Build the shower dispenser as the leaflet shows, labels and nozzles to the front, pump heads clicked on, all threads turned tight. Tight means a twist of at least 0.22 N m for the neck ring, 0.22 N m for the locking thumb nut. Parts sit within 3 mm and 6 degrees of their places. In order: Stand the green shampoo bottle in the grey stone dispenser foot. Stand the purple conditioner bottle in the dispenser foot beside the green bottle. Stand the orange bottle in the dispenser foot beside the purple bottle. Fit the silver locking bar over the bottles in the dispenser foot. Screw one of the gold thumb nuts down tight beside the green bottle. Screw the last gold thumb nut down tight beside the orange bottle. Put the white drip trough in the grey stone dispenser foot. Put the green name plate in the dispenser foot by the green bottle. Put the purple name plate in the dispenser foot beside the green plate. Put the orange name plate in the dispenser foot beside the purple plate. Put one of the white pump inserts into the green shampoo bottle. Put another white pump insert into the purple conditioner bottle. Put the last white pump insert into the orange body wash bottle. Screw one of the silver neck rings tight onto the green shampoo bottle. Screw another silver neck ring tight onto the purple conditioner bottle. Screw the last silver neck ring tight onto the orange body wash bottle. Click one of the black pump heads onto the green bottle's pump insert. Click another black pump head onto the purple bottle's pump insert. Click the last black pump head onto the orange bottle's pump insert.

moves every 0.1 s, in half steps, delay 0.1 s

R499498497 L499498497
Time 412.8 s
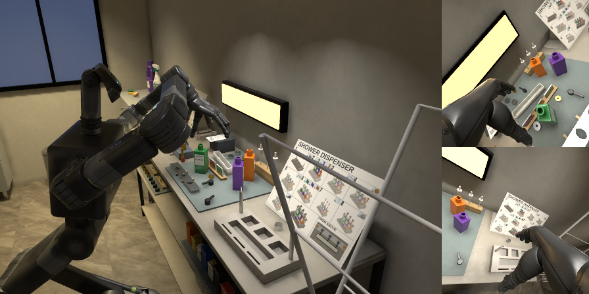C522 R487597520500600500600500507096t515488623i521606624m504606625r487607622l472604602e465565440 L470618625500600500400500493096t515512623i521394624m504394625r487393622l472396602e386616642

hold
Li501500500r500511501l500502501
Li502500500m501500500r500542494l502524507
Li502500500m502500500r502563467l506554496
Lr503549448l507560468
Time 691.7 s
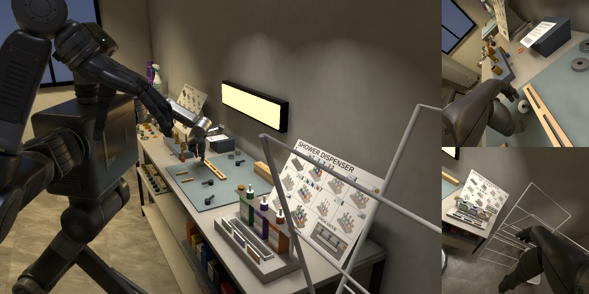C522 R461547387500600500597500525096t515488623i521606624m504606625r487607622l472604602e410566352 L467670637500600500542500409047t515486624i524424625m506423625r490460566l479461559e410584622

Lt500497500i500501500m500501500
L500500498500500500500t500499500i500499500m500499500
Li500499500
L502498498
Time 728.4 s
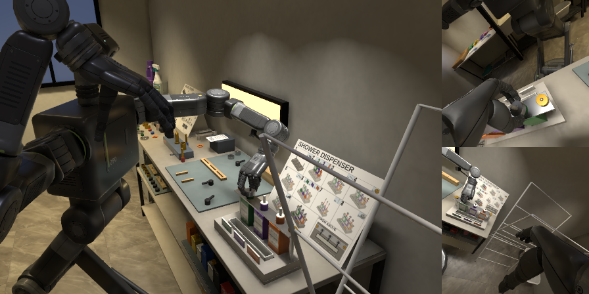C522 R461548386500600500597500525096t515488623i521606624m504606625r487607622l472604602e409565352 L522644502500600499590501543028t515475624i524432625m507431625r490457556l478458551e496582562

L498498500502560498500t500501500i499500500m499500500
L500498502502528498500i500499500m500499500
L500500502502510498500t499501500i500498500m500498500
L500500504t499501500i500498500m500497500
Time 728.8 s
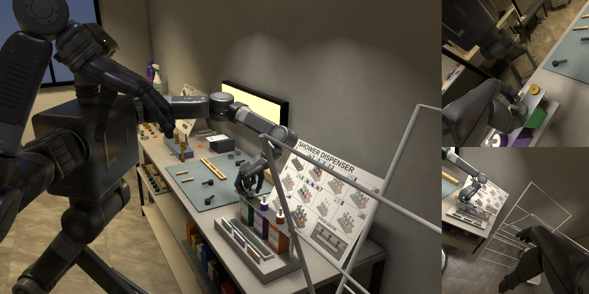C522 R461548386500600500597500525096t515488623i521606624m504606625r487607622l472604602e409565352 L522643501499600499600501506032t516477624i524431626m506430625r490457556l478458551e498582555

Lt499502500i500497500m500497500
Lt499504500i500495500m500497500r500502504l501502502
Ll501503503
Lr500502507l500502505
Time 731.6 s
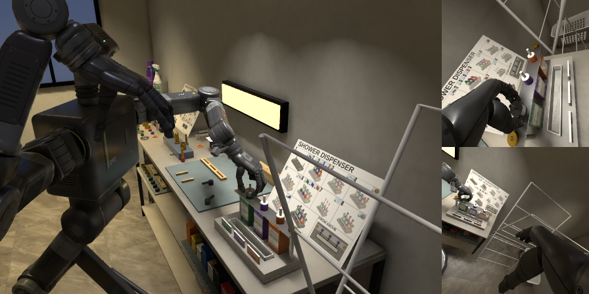C522 R461548386500600500597500525096t515488623i521606624m504606625r487607622l472604602e409565352 L522644502501600500406501535031t515477625i524432626m507429626r490460566l479461560e484583588

Lt502477493i498511496m499512496r500500497l501499498
Lt503470490i498514495m499514495
L498498502r500500497l501500497
Lt503471490i498516495m500515494r500500497l500500498
Lt503470489l500500498
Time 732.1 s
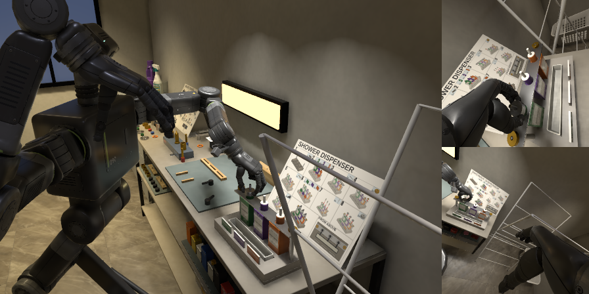C522 R461548386500600500597500525096t515488623i521606624m504606625r487607622l472604602e409565352 L521644502501600501406500535027t515474624i524433625m506431625r490460562l479461557e484583588

L498498502498508500500t503469489m500516494r500500497l500500498
L498498502498520500500t503468488i497517495l501499498
L498498502500534502500m499517494r500499497l501499498
L500498502500544500500t503466486i497518494m499518493r500499497l500499498
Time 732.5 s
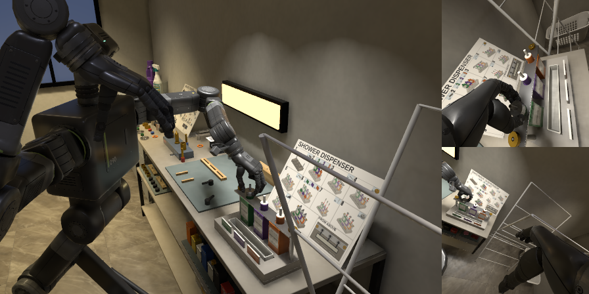C522 R461548386500600500597500525096t515488623i521606624m504606625r487607622l472604602e409565352 L521644502500600500412500548027t515474624i524433626m507431625r490460559l479460554e482583590

L500498502500552500500t504462484i497521493m499520492l500500498
L498498504500554500500t504462483i497521492r500499498l500500498
L500498504500546500500l500499498
L500498502500536500500r500499499
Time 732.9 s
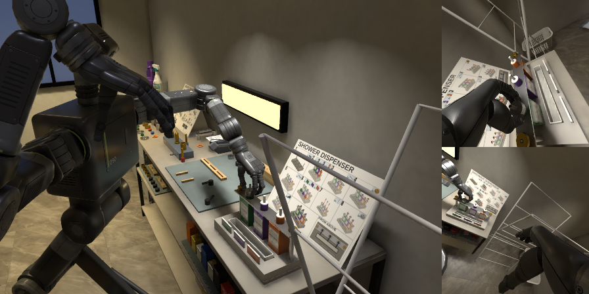C522 R461548386500600500597500525096t515488623i521606624m504606625r487607622l472604602e409565352 L521644502500600500435500576027t516474624i524433626m507432625r490459556l478459551e479582594

L498498502500528500500e498490504
L498498502500526500500r499498499
L498498500500526500500
L498498500500526500500
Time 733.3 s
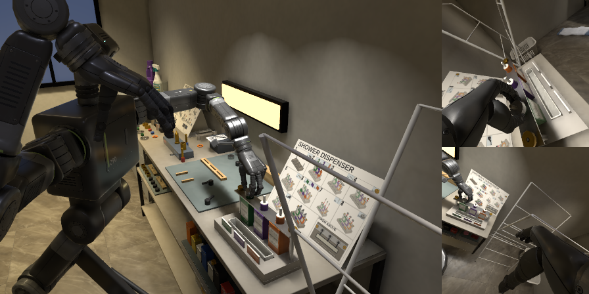C522 R461548386500600500597500525096t515488623i521606624m504606625r487607622l472604602e409565352 L522644502500600500451500587026t519474624i524433626m506433625r490457555l478458551e479580594

L498498502500526500500t498462483m499518492
L496498502500528500500
L496498500500528500500
L496498500500526502500
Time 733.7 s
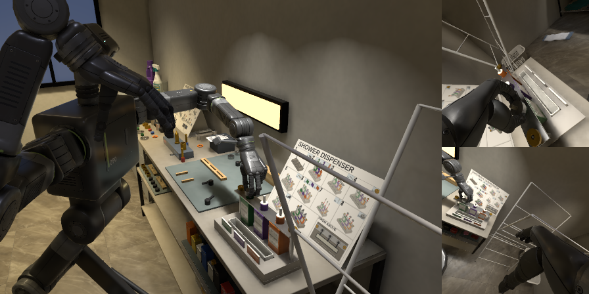C522 R461548386500600500597500525096t515488623i521606624m504606625r487607622l472604602e409565352 L522644502501600500468500595026t521474624i524432626m505433625r489457555l478458551e480581593

L496498502500522502500t495462483m500517493
hold
hold
Lt493463484
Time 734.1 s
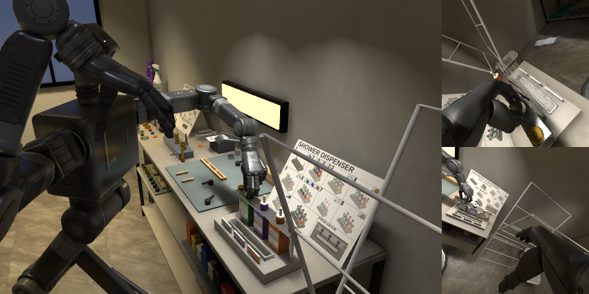C522 R461548386500600500597500525096t515488623i521606624m504606625r487607622l472604602e409565352 L521644502500600500477500597025t521473624i524434625m504433625r489457555l478458551e480582592

hold
L498498502500506500500t492463484
L500498502500514500500
L500498502500514500500
Lt491463483i497520493m502518492
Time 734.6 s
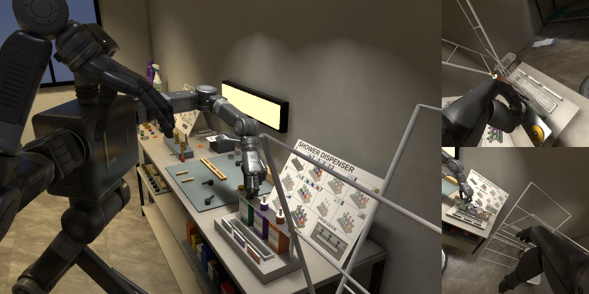C522 R461548386500600500597500525096t515488623i521606624m504606625r487607622l472604602e409565352 L521644502500600500483500598025t521473624i524434625m504433625r489457555l478458551e481583592

L500498502500504500500
Lt489463483
hold
Lt495481494i498510497m500510496
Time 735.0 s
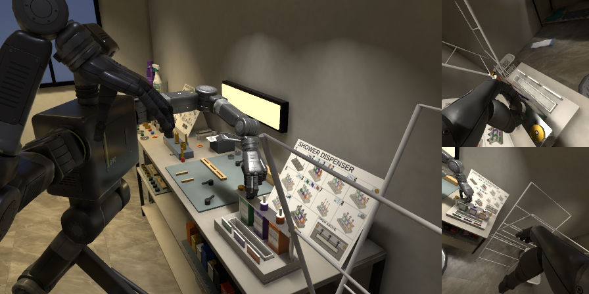C522 R461548386500600500597500525096t515488623i521606624m504606625r487607622l472604602e409565352 L521644502500600500483500599025t520473624i525434625m506432625r489457555l478458551e481583592

Lt501500500i500499500m499501500
Lt501501500i500499500m499500500
Lt500501500i500499500m500499500
Lt499501500i500498500m501498500
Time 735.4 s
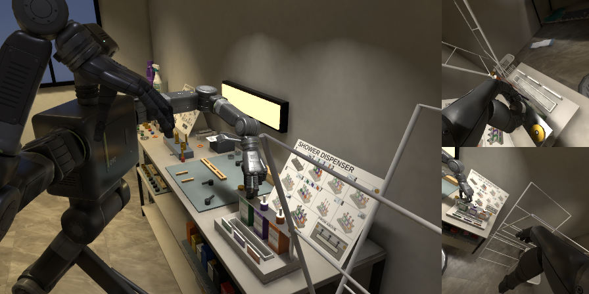C522 R461548386500600500597500525096t515488623i521606624m504606625r487607622l472604602e409565352 L521644502500600500484500599030t522476624i525431625m505430625r489457555l478458551e481583592

Lt499502500i500498500m501497500
L498498500t496508500i499493500m501493500r500502504l500501503
Lt495506500m500493500
Li499497500m500497500r500502507l501502506
Lt497500500m500501500r500500504l501501503
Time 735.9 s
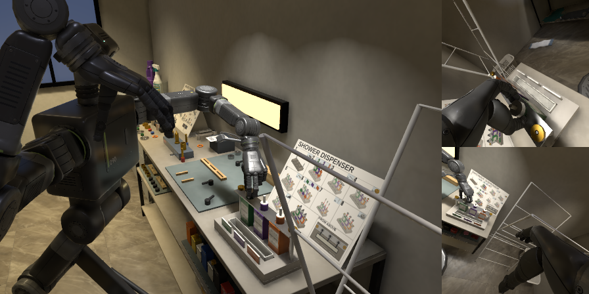C522 R461548386500600500597500525096t515488623i521606624m504606625r487607622l472604602e409565352 L521644502500600500484500599043t518482624i524425625m506423626r490459559l478459553e481583592

Lr500500504l500500503
Ll500500502
Lr500500502
Lr500500502l501500501
Ll501500501
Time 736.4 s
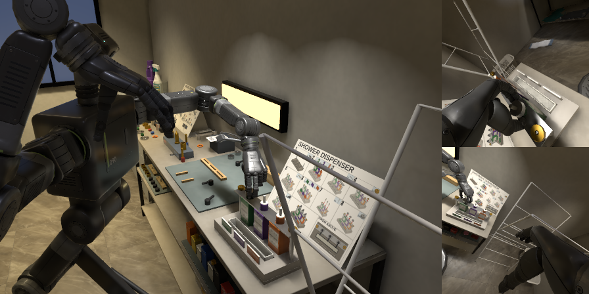C522 R461548386500600500597500525096t515488623i521606624m504606625r487607622l472604602e409565352 L521644502500600500484500599041t516481624i524425625m506425626r490459565l478460558e481583592

L498484502r500501501
L498458504e498476504
L495438516500492500500l500501501
L490436538500480500500
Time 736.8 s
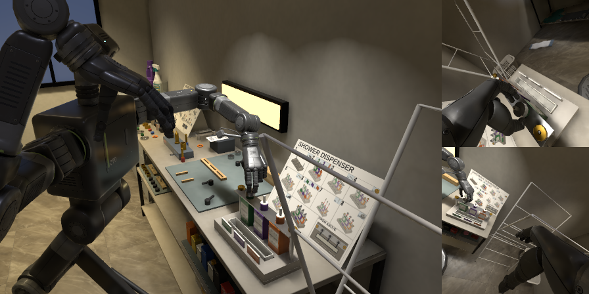C522 R461548386500600500597500525096t515488623i521606624m504606625r487607622l472604602e409565352 L521636503500600500482500598041t516481624i524425625m506425626r490460566l479461559e480579593

L485454555500470500500
L483484565500464500500
L483508569500462500500
L483516569500462500500
